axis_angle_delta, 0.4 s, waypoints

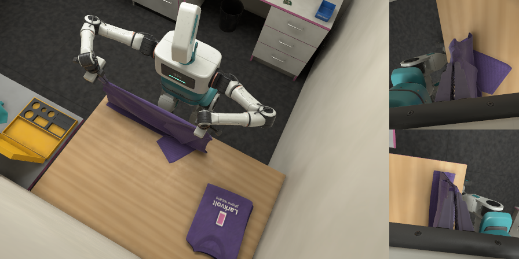R 322 -361 1041, -22 0 -98, -98 0 22, 4. L 310 257 1035, -22 0 -98, 98 0 -22, 3. Base. Camera 941 413 2456, -39 -13 -91, -47 88 8

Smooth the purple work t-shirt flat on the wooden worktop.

right position: -1.8 0.0 1.6; rotation: -0.02 1.00 -0.03 1.1; gripper: 0.0
left position: -1.7 0.0 1.6; rotation: -0.21 0.85 0.48 1.0; gripper: 0.2
base: 0.0 0.0 0.0
